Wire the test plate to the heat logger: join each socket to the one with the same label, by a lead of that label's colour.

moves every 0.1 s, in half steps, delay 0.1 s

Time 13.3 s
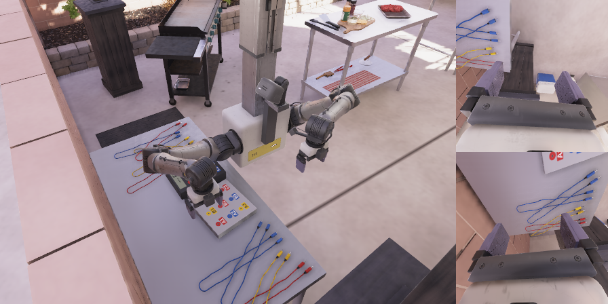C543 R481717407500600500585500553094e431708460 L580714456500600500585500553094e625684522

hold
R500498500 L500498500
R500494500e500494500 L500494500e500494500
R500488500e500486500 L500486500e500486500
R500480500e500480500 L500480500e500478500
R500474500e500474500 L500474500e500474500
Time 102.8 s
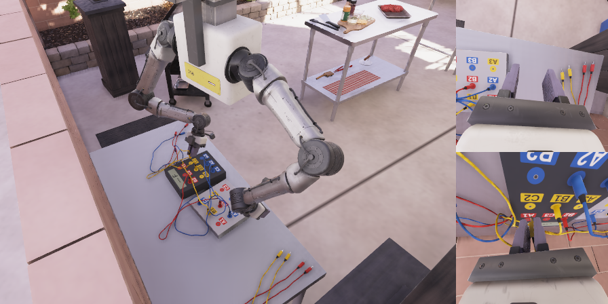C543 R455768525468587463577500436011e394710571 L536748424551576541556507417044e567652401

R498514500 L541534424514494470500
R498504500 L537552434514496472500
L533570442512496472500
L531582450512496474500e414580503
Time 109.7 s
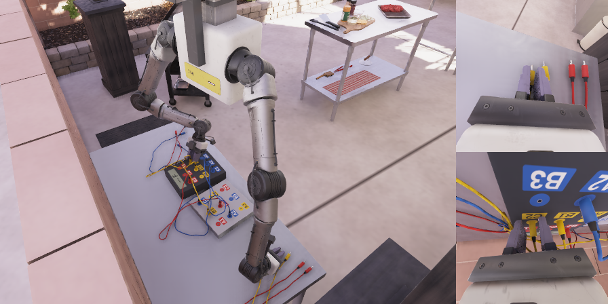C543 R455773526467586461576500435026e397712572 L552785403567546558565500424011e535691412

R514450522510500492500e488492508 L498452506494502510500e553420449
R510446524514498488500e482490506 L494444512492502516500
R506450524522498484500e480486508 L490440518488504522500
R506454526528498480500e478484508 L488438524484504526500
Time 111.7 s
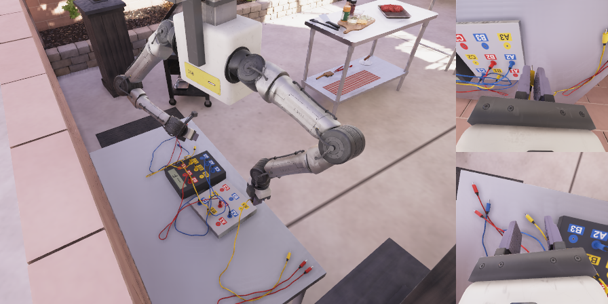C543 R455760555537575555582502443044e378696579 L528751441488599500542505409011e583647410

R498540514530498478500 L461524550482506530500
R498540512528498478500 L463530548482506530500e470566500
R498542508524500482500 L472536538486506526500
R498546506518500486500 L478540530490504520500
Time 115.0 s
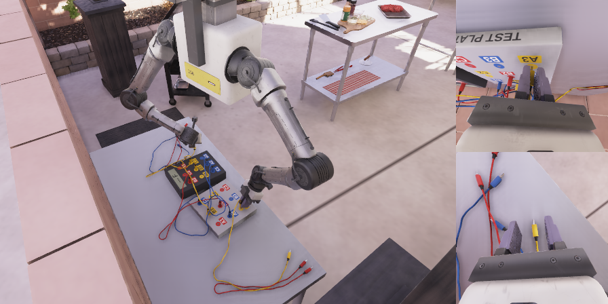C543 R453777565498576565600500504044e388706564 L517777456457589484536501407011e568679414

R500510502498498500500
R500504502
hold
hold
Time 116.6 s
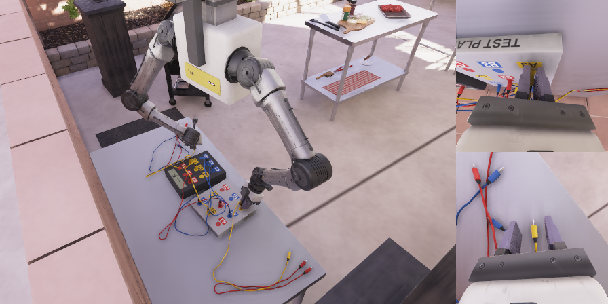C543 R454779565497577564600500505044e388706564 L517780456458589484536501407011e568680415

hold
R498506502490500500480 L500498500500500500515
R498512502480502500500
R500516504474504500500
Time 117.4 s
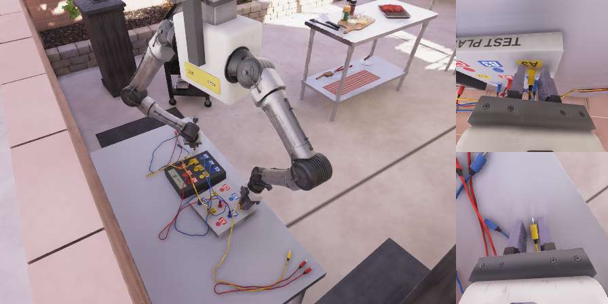C543 R453784566499589546600500503024e387705570 L517780456458589485536501407026e568680415

R500514496500500500476 L502498500
L508482502
L518464500502500496518
L528448494506498490500
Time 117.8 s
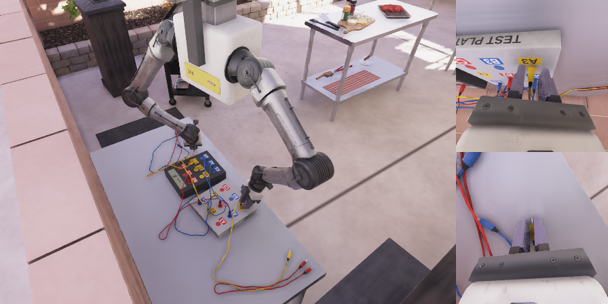C543 R453787565499589546600500503011e388706570 L519775456459590485536501407026e570677414

L530438486508498484500
L530436474510498478500
L530440466514496472500e520422476
L530442462516496468500
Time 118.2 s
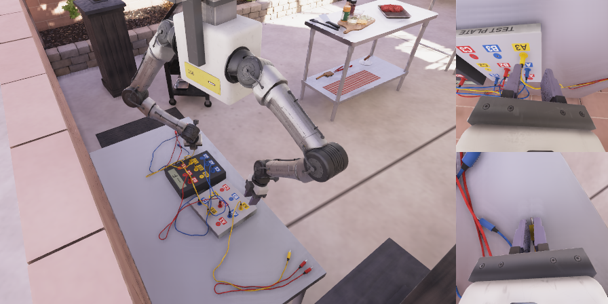C543 R453787565499589546600500503011e388706570 L526762451475596492538502408044e576661410

L528444460516496468500
L533452456516496468500
L533464450516496468500
L533476446516496466500
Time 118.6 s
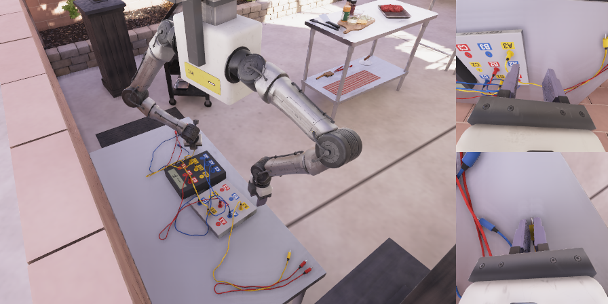C543 R453786565499589546600500503011e388706570 L532752442496600502541504409044e581649409

L535488440518496466500
L537494436518494466500
L537496434516494466500
L535496436516496468500
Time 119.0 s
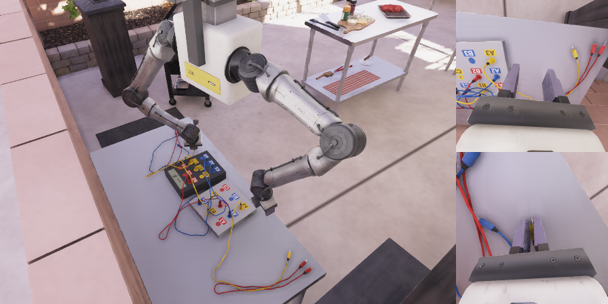C543 R453786565499589546600500503011e388706570 L540749427523596517546505411044e582643409

R500502500 L533496436516496468500
L533502440516496466500
L531512442516496466500
L529526450516496468500e440530469
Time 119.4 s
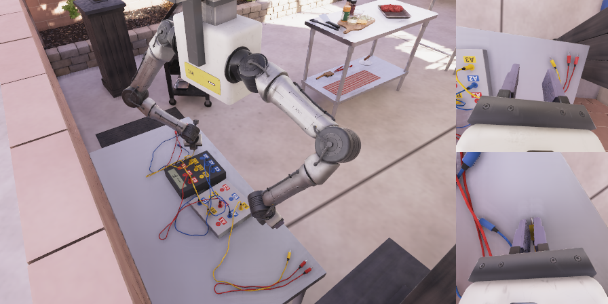C543 R453787565498589546600500503011e388706570 L547749415542586529549504413044e579645406

L529538456516496468500e430540469
L524548458516496466500
L524556464516496466500
L520558466516496468500
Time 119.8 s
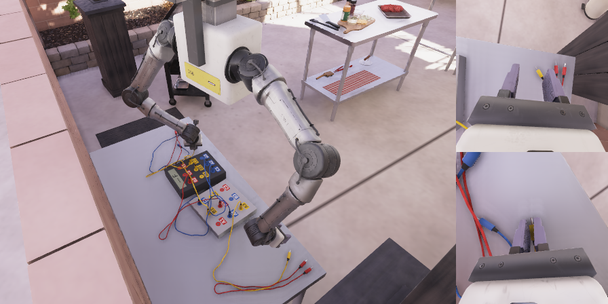C543 R453787565498589546600500503011e388706570 L553758405561568541554503416044e564653400

L520558466514498470500
L518560472510498476500
L514558480508498480500
L508550488506500488500
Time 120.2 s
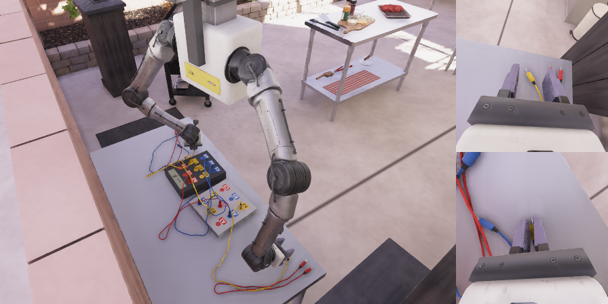C543 R453787565498589546600500503011e388706570 L557773398572548550556501417044e543676403

L504540494502500494500
L504522496
hold
hold
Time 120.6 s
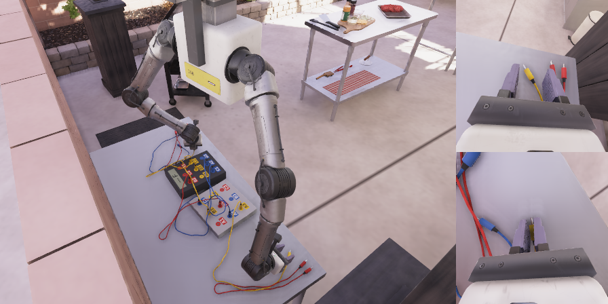C543 R453787565499589546600500503011e388706570 L557778398574545551557500418044e538684406

hold
hold
R500482502500502500500e490494500
R500462506500506500500e482486506
R500448506502512500500
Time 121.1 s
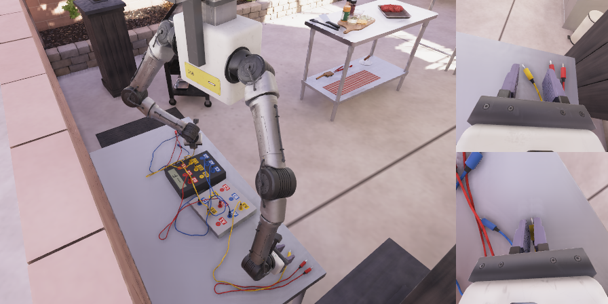C543 R453782566499589546600500501011e386704571 L558778397574545550556500417044e539683406

R502436506504516498500
R504426502506522496500
R504418500506530496500
R506418498506534496500e474470528
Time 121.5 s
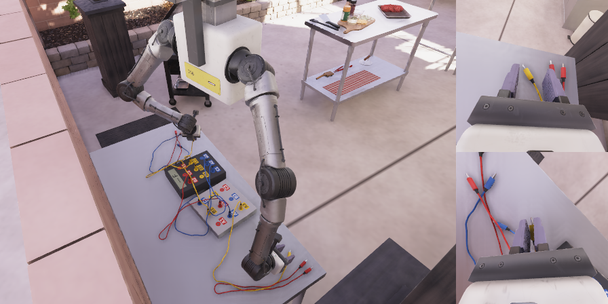C543 R454769566508587548599498487011e382700575 L557778397574545550556500417044e539683406

R506422496508534496500
R506440492508534496500
R506464490508534496500
R506494490508534496500
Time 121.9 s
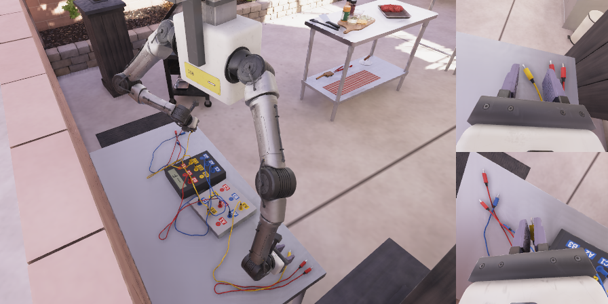C543 R455753565525584549591497459011e376694583 L557778398574545550556500417044e539683406

R506520488508534496500
R506548490508536496500
R506568492506536496500
R504578494506534496500
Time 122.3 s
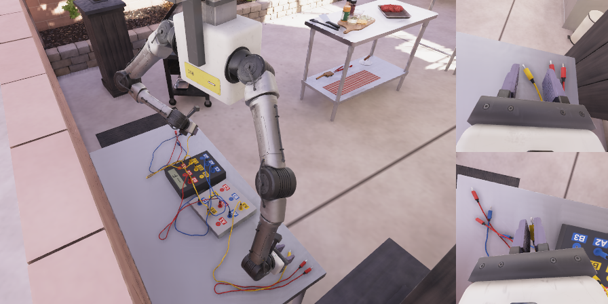C543 R457760563538580546579498438011e377694586 L557778397574545550556500417044e539683406

R504576494506532498500
R502568494504526498500e516516502
R502560496504522498500e514514498
R500548498502516498500
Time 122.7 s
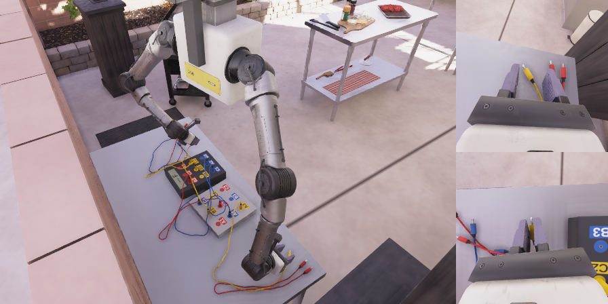C543 R457776562549577540563500423011e382697589 L557778398574545550556500417044e539683406

R502540498500510500500
R500530498500504500500
R500522500
R500516500
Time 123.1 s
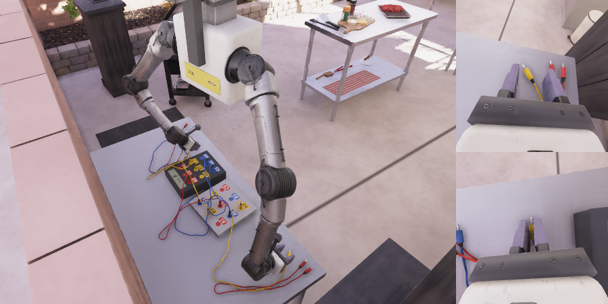C543 R458785561552577537558500419011e385700588 L557778397574545550556500417044e539683406

R500510500
R500506500
R500502500500500500517
hold
hold
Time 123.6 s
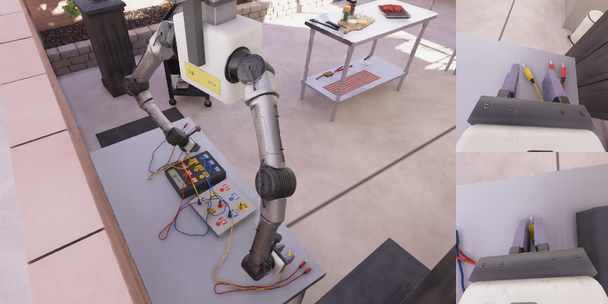C543 R458787561552577537558500419011e386701587 L557778398574545550556500417044e539683406

hold
hold
hold
hold
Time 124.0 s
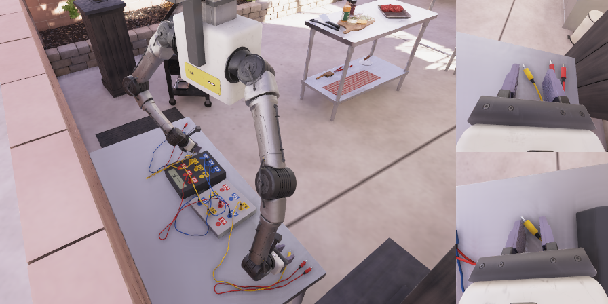C543 R458787561552577537558500419028e386701587 L557778398574545550556500417044e539683406

hold
hold
hold
R498494500
R500468500
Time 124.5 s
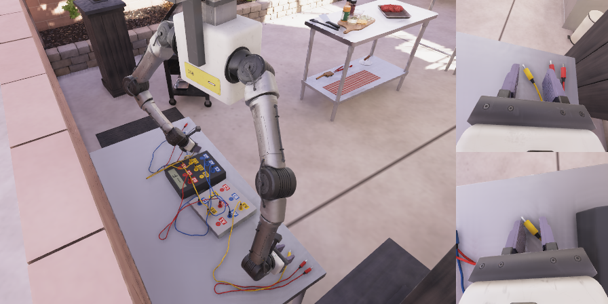C543 R458786561552577537558500419028e385701588 L557778397574545550556500417044e539683406

R500444500
R498458500
R500486500
R502498500
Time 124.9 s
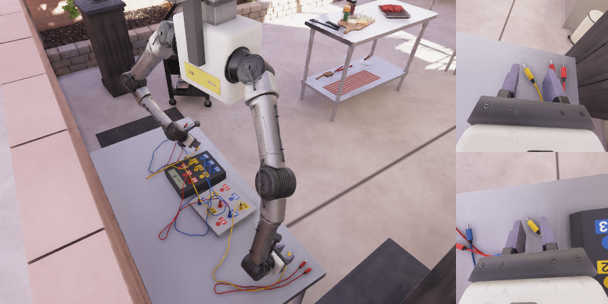C543 R457778561552577537558500419028e383698590 L557778398574545550556500417044e539683406

hold
hold
R498490500502500498500
R498482498506500492516
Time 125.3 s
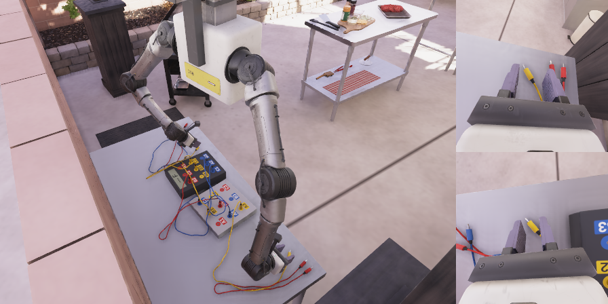C543 R458777561553576538558500419028e382698590 L557778398574545550556500417044e539683406

R494480496510500486500
R492484494514500482500
R490492494518500476500
R488498492518500472500e496506472
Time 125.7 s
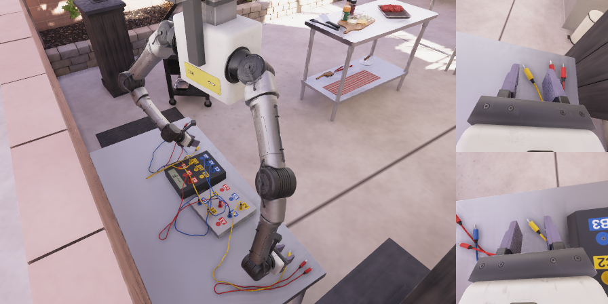C543 R456774560561566544558501419044e381697589 L557778398574545550556500417044e539683406

R488506492516500474500
R490514492514500478500
R496518496512500484500
R498518496506500492500
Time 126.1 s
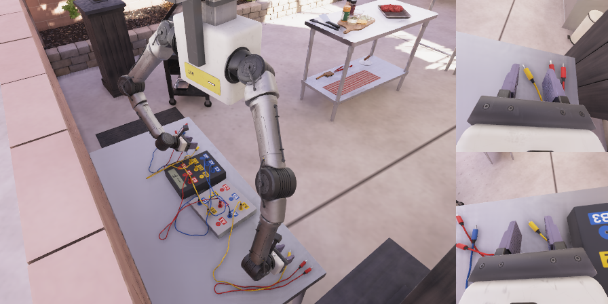C543 R454776559571548551558500418044e382699583 L557778397574545550556500417044e539683406

R498512498502500496500
hold
hold
hold
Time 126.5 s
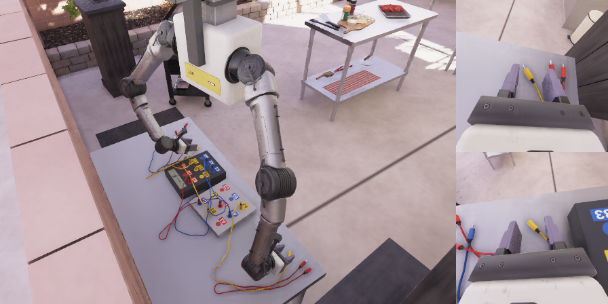C543 R454778558573545551558500418044e383701581 L557778398574545550556500417044e539683406

R504504504500496502484
R510510510500490502500
R516514512500486500500
R518516512500486500500
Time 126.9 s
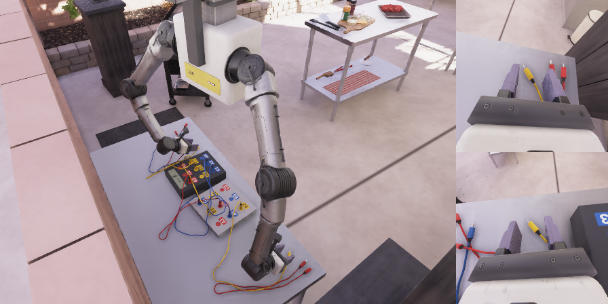C543 R456780560569546556563500422035e385703580 L557778398574545550556500417044e539683406

R516516512500488500500
R512518512502490500500
R508518506502494500500
R504518502
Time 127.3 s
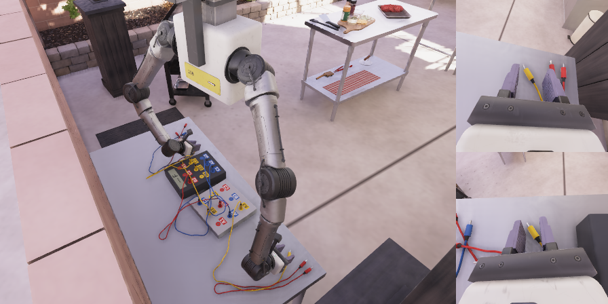C543 R458784562565545561569501427028e388706577 L557778397574545550556500417044e539683406

R502514502
R500512500
hold
R500502500
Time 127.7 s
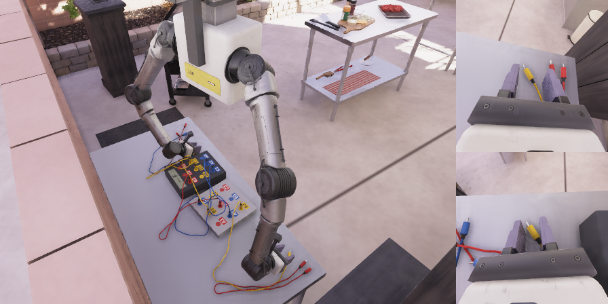C543 R458786562565545561569501427028e390707576 L557778398574545550556500417044e539683406

R500502500500500502472
hold
hold
hold
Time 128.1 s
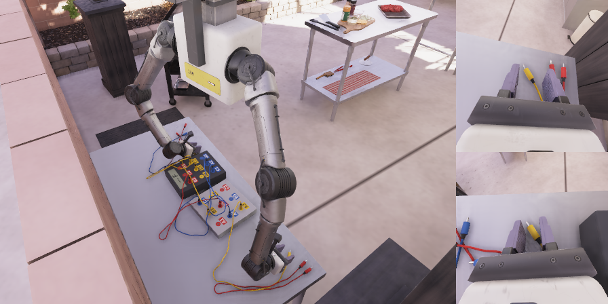C543 R458786562565545561569501427028e390707576 L557778398574545550556500417044e539683406

hold
R498502504500498500500
hold
hold
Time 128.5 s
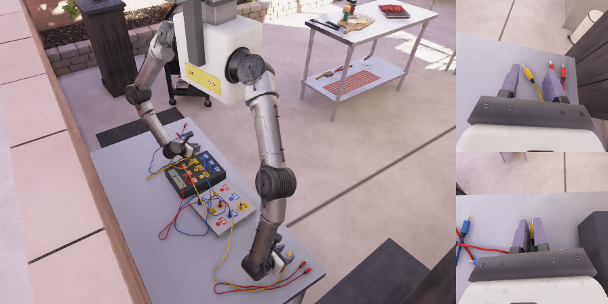C543 R459786562564545561569500428011e390707576 L557778397574545550556500417044e539683406

hold
hold
R498502502500500502517
hold
hold
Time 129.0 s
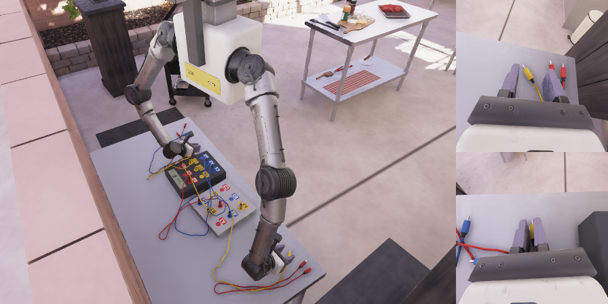C543 R459786562564546561569500428011e390707576 L557778397574545550556500417044e539683406

hold
hold
hold
hold
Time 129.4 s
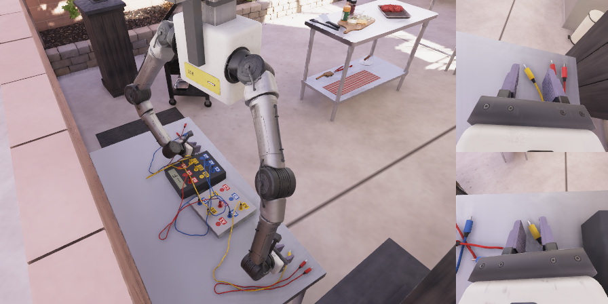C543 R458786563564546562569501428028e390707576 L557778398574545550556500417044e539683406

hold
hold
hold
R504498498
R504490498
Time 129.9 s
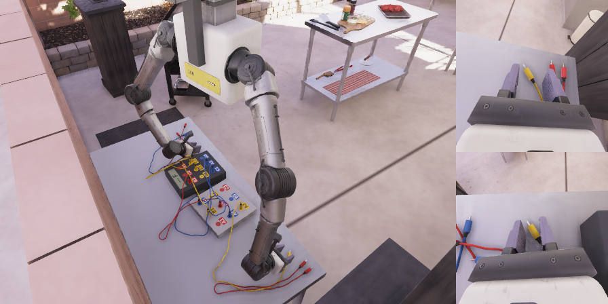C543 R458786563564546562569501428028e390707576 L557778398574545550556500417044e539683406

R498478498500500500512
R492472496
R492472492
R490476490
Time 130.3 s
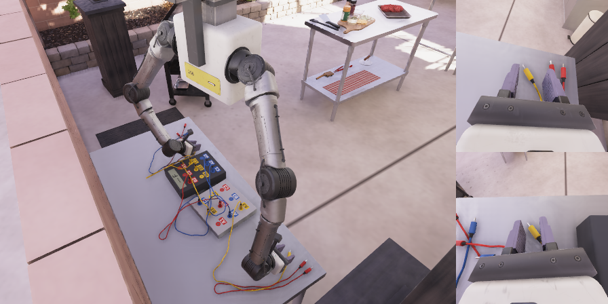C543 R458782562564546562569501428028e387705577 L557778398574545550556500417044e539683406

R492484492
R496492496
hold
hold
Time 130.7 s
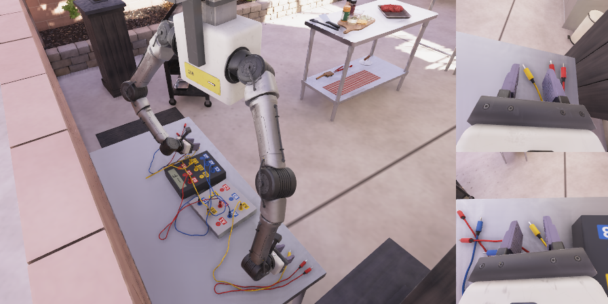C543 R456778560564546562569501428040e385703577 L557778397574545550556500417044e539683406

hold
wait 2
R502506502500500500491
R504510504500498498500
R508512504500496498500
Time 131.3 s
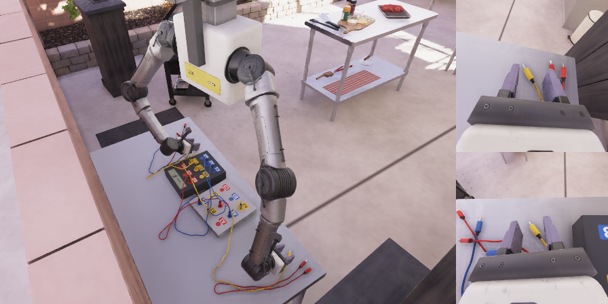C543 R457779561564546562569500428040e386704577 L557778398574545550556500417044e539683406

R508514506
R508516506500496500500
R506518506e508508486
R506518502
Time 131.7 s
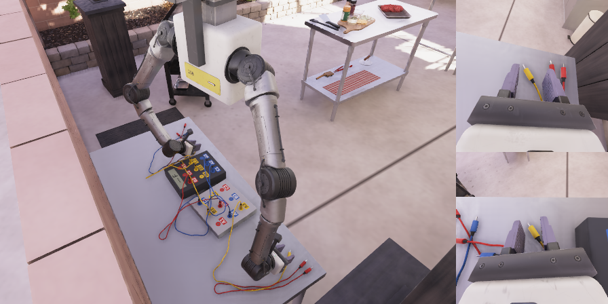C543 R458782562563545564571500430031e388705576 L557778398574545550556500417044e539683406

R502516502
R500514502
R500514500
hold
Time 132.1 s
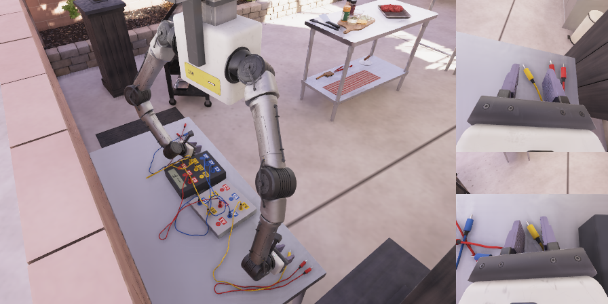C543 R459786562563545564571500430031e390707574 L557778398574545550556500417044e539683406

hold
R500504500500500500469
hold
hold
